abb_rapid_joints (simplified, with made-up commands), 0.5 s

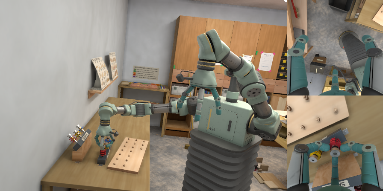R joints 62 57 -50 72 -153 125 161, 522 -502 89, 0 0 -100, 96 -28 0, 30, tips 0 -23 132, 19 11 132, -20 11 132. L joints 132 0 -127 25 -104 152 -131, 562 113 504, 0 0 -100, 0 -100 0, 142, tips 0 82 147, 71 -41 147, -71 -41 147. Torso joints 410. Base. Camera 1254 514 711, -69 -69 -22, -72 69 10
T_ROB_R: MoveAbsJ [61.9,57.2,-49.9,72.3,-152.8,124.6,160.7], v10, fine, tool0;
T_ROB_R: g_MoveTo 29.5;
T_ROB_R: Set_thumb [0.0,-23.2,132.4];
T_ROB_R: Set_index [19.3,11.5,132.3];
T_ROB_R: Set_middle [-19.9,10.8,132.4];
T_ROB_L: MoveAbsJ [132.2,-0.4,-127.3,25.2,-103.7,152.0,-131.2], v10, fine, tool0;
T_ROB_L: g_MoveTo 142.1;
T_ROB_L: Set_thumb [0.0,82.0,146.6];
T_ROB_L: Set_index [71.1,-41.1,146.5];
T_ROB_L: Set_middle [-71.1,-41.0,146.5];
Set_torso [410.4];
Set_base [0.0,0.0,0.0];

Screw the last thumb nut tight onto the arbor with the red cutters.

T_ROB_R: MoveAbsJ [70.2,60.1,-65.4,72.5,-139.5,114.9,95.4], v150, fine, tool0;
T_ROB_R: g_MoveTo 30.4;
T_ROB_R: Set_thumb [0.0,-23.4,132.6];
T_ROB_R: Set_index [20.4,11.5,132.4];
T_ROB_R: Set_middle [-19.8,10.9,132.1];
Set_base [-0.1,-0.1,0.0];
